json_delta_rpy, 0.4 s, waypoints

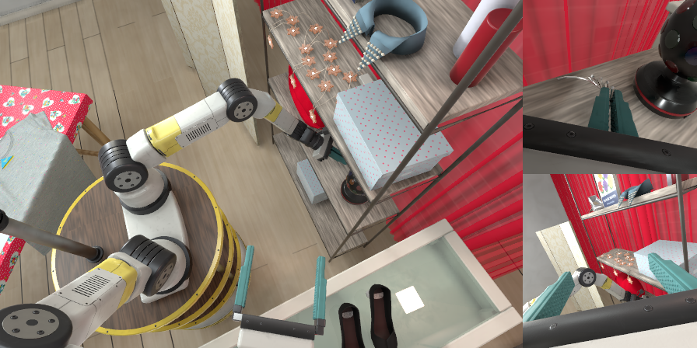R 409 -318 689, 49 87 -7, 86 -50 -7, 110. L 840 59 41, 64 -57 -52, -67 -75 0, 6. Camera 378 -402 1240, 9 41 -91, 93 -36 -8

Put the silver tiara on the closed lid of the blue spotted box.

{"right": {"position": {"x": 0.1, "y": 0.4, "z": 0.1}, "rotation": {"roll": -0.1, "pitch": -0.1, "yaw": 0.0}}, "left": {"position": {"x": -37.0, "y": 26.4, "z": 30.7}, "rotation": {"roll": -0.1, "pitch": 0.1, "yaw": -0.1}, "grip": 0.01}}
